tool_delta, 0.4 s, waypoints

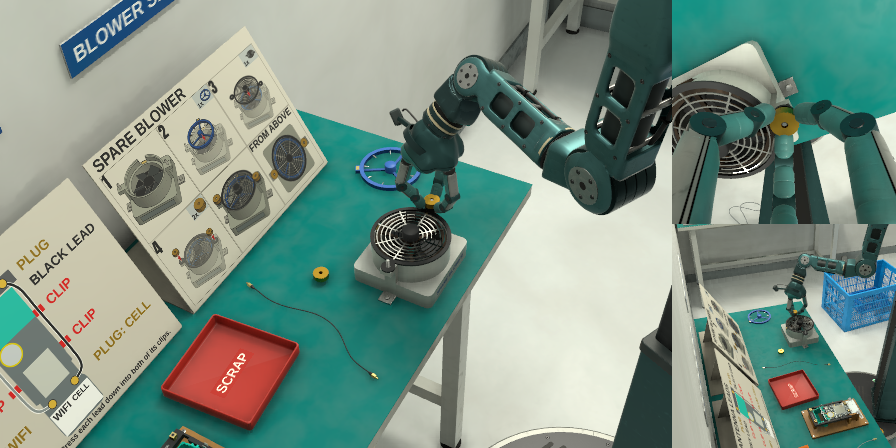R 93 986 1044, 0 100 1, 100 0 10, 20, tips 0 -18 153, 16 9 152, -15 9 152. Camera 1076, -5 70 71, 100 7 0

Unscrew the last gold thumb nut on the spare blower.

R500499500500500440485t500513494i482491490m516491491
